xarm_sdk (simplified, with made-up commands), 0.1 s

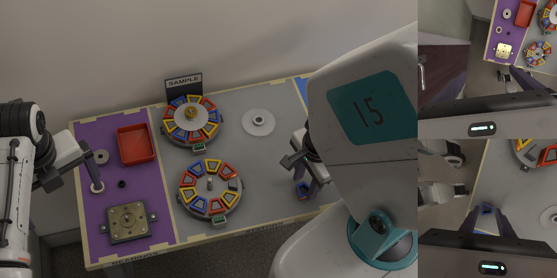R 322 -159 36, 0 0 -100, 99 -17 0, 49. L 480 340 284, 0 0 -100, 0 -100 0, 128. Camera -10 344 1140, 44 -30 -85, -57 -82 -1
right.set_servo_cartesian([321.7, -159.3, 36.4, 180.0, 0.0, 80.5])
right.set_gripper_position(326)
left.set_servo_cartesian([480.1, 339.8, 284.1, 180.0, 0.0, 0.0])
left.set_gripper_position(850)

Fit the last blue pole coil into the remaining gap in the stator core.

right.set_servo_cartesian([321.7, -159.4, 19.4, 179.9, -0.1, 80.5])
right.set_gripper_position(180)
left.set_servo_cartesian([480.2, 339.9, 284.0, 180.0, 0.0, 0.1])
